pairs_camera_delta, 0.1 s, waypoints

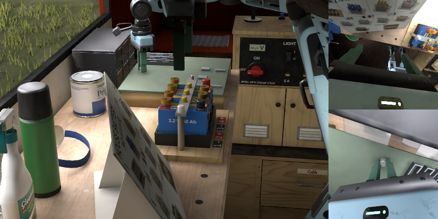R -77 -146 1889, 1 93 38, -34 -35 87, 17. L 39 -111 1102, 2 92 39, 17 -38 91, 110. Base. Camera 669, -2 -92 -39

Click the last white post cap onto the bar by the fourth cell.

R: position x=+0 y=-10 z=-4 rotation rx=-0.1 ry=-0.1 rz=+0.3 grip=-17 | L: position x=+0 y=+0 z=+0 rotation rx=+0.0 ry=+0.0 rz=+0.1 | base forward=+0 left=+0 turn_left=+0.0
